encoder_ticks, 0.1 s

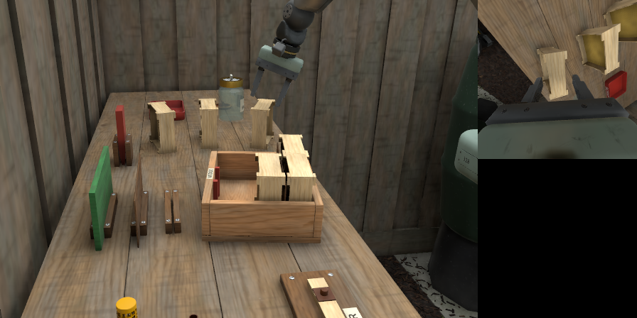R joints 21 35 -24 101 36 32 -135, 515 -354 129, 30 -13 -95, 88 -35 32, 60. Torso joints 577. Camera 779 827 437, -15 -92 -37, -99 16 1
2283,2446,1779,3203,2453,2410,516,60,577

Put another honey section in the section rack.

2290,2468,1792,3196,2461,2389,510,54,577
